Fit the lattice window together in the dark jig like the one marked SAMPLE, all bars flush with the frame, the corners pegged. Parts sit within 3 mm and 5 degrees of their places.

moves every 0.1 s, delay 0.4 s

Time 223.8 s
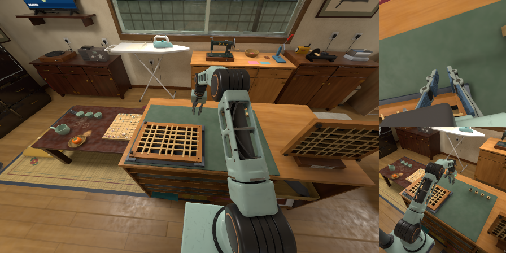C548 R524653429496599516600505493026e533548337 E505548

R552501511500500498500
R551501511
R546501510500501499500
R536501508500501498500
R524500506
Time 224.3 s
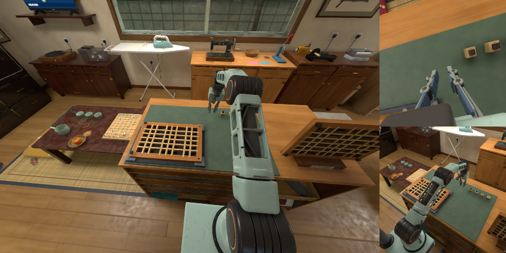C547 R550653434499599515600502493026e546556341 E505548

R512500503
hold
hold
hold
R499504501
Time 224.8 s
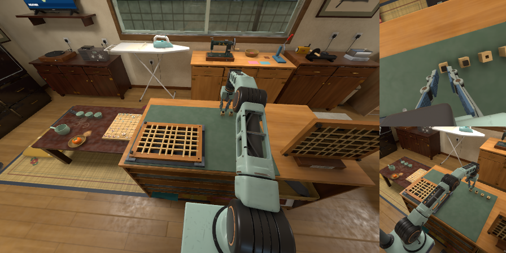C548 R568653438501599514600500492026e553566343 E505548

R500507502
R500511502
R500513502
R500511502
R500508501
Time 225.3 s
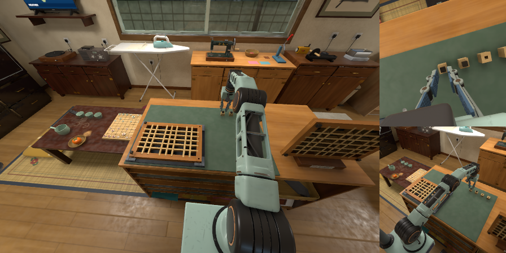C548 R567654438501599514600500492026e553567343 E505548

R500506501
hold
R499504500
R499504500
hold
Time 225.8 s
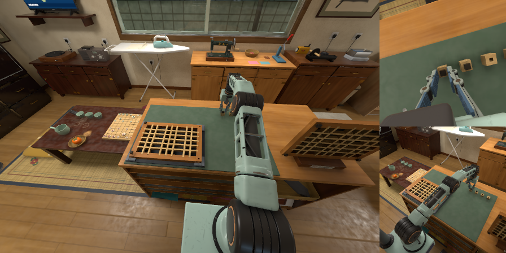C547 R568659439501599514600500492026e553572344 E505548

hold
R499504500500500500490
R499504500500500500490
R499504500500500500490
R499505500500500501490
R500504500500500501492
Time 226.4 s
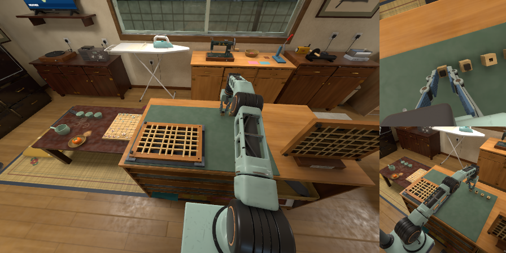C547 R568659439502599515600500492026e553572344 E505548

R500504500500500500492
R499504500500500500492
hold
R499498500
R499486500
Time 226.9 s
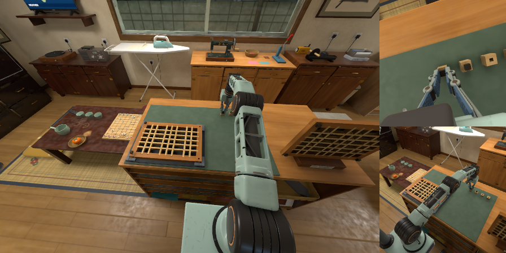C547 R568659439501599515600500492015e553571344 E505548

R500475500
R500473500
R500480500
R500487500499500500500
R496491493499503500500
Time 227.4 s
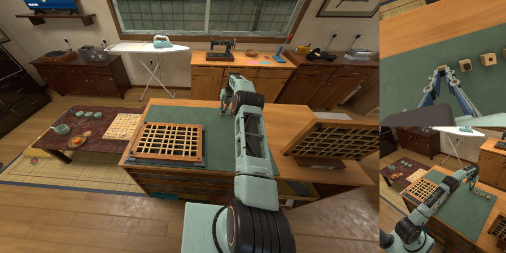C548 R567655439501599515600500492014e553568343 E505548

R490494481500508500500
R484493469500514500500
R479496458500519500500
R476500453499521500500
R473501447499523500500
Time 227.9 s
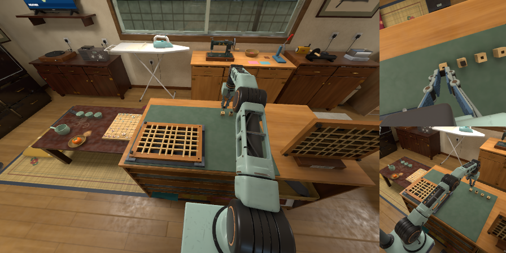C548 R565646435502599514599500486014e551558340 E505548

R472501445499524500500
R471502443498524500500
R472502444498524500500
R472501445498525500500
R471501444499525501500
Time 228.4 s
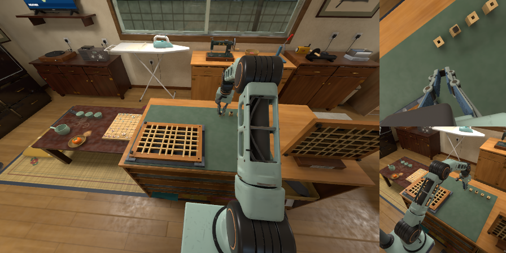C547 R552645410507599514586501448014e538530325 E505548

R471501445499524500500
R471501444498525500500
R471500445498525500500
R472500445499525500500
R472500445499524500500
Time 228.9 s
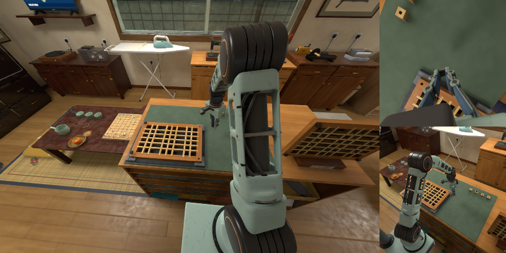C548 R537645382512599510557502418014e523516309 E505548

R472502448499524500500
R475504454499523500500
R481508463499519500500
R489512478499510500500
R494514491
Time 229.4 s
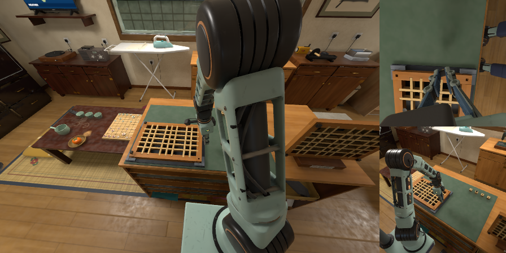C547 R522645353514599504515502401014e514509292 E505548

R498509497
hold
hold
hold
hold
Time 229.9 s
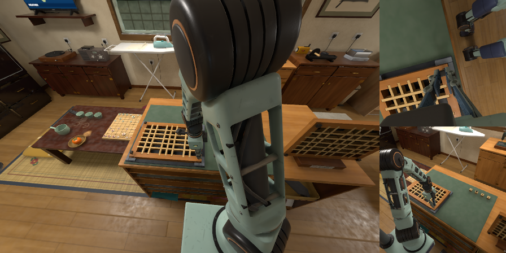C548 R514651339515599499493501400014e509509290 E505548

hold
R499499500
hold
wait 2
R500501500500500501500
hold
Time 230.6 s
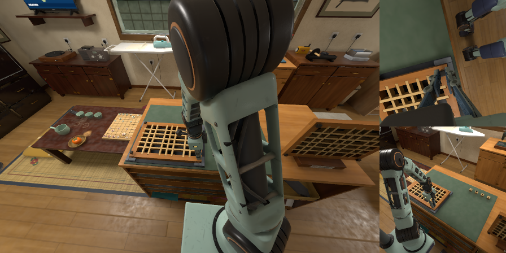C548 R514651339515599500493501400014e509509289 E505548

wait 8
R500501501
R501502501
R501503501
R500505500
R499506500
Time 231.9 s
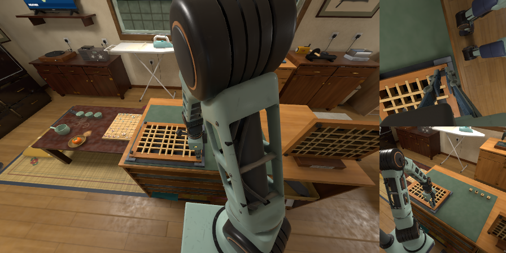C548 R514651339514599500493501400014e509509290 E505548

R500507500
R500508499
R499508499
R499509499
R499510499
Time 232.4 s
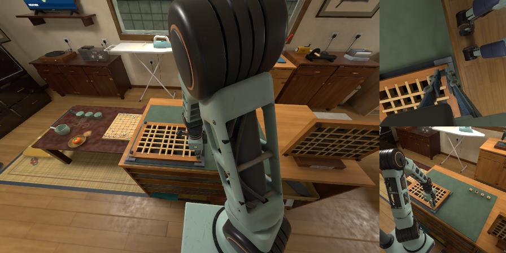C547 R514653339514599500493501400014e508510291 E505548

R499510499
R499511499
R499513499
R499516500
R500515500
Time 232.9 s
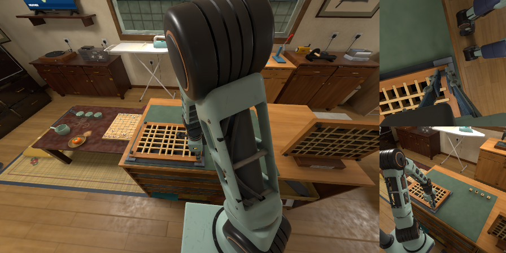C547 R514655339515599500493501400014e507511293 E505548

R500510500
R500500500
hold
hold
hold
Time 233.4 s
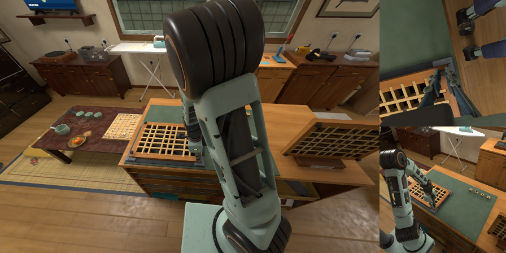C547 R514657339514599500493501400014e507512295 E505548

hold
hold
R500500500500500500511
hold
hold
R499501500
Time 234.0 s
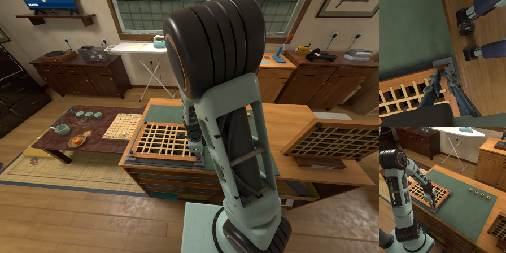C548 R514657339514599499493500400014e507512294 E505548

R499498500
R498491500
R498486500
R498485500
R505489509500497500500
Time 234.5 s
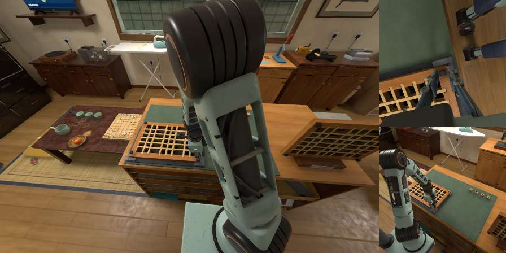C548 R514656339514599499493500400025e507512294 E505548

R516495523500490500500
R527500537500483499500
R533501545500479499500
R535501549500477499500
R536500550500477500500
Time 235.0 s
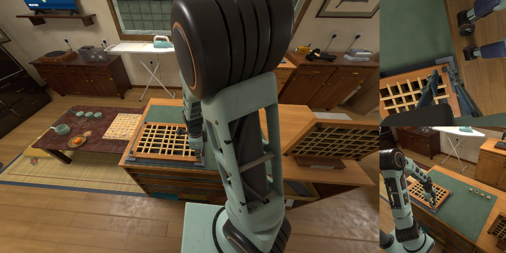C547 R518650345514599501503501400025e511510292 E505548

R536500550501477500500
R536500550501477499500
R535500549501477499500
R535501549501477500500
R535501549502477500500
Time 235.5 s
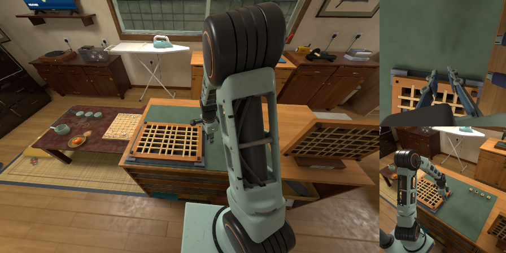C548 R535651369513599506540500408025e521515307 E505548

R536500550502476500500
R535500550501476499500
R534500549501477499500
R535500550502477500500
R536500549502477500500
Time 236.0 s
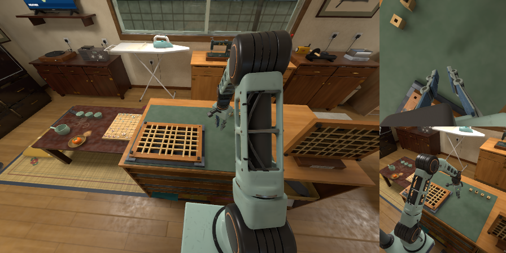C548 R555651397510599512576500435025e538526322 E505548

R534501548502478500500
R530501546501479500500
R525500537501482499500
R519500528502487499500
R511499517502493500500
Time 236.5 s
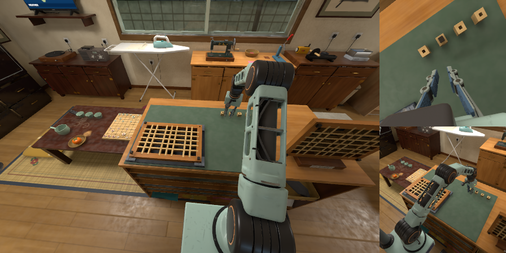C547 R575651423504599516596500472025e556546334 E505548

hold
hold
hold
hold
R500504501
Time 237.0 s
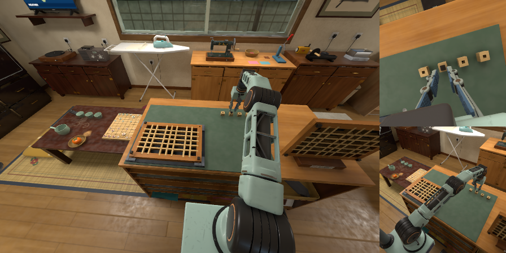C548 R584651436501599517600500492025e562565340 E505548

R500508502
R500512502
R500512503
R500510502
R500509501
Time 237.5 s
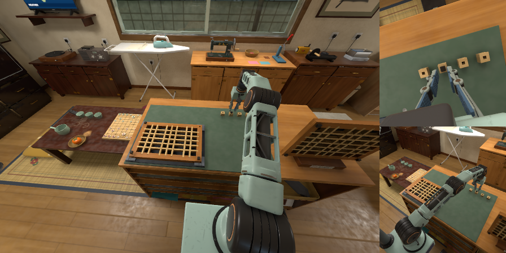C547 R584653436501598517600500492025e562566341 E505548

R500505501
R500503501
hold
hold
hold
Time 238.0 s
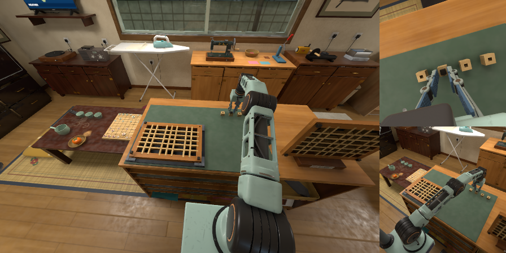C548 R584658437501598517600500492025e562570342 E505548

R500500500500500500474
hold
hold
hold
hold
hold
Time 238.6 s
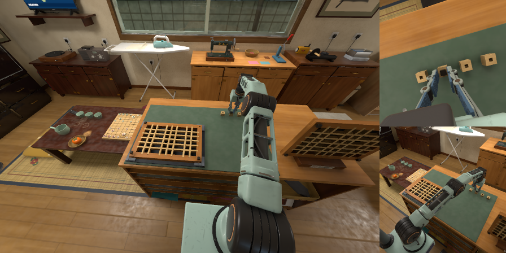C548 R584658437501598517600500492016e562571342 E505548

R500494500
R500482500
R500474499
R500474500
R500481500
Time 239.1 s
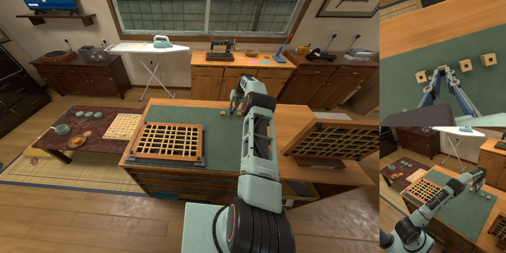C548 R584657437501598517600500492014e562570341 E505548

R500488500
R493491496
R480492489
R468494481
R460497476
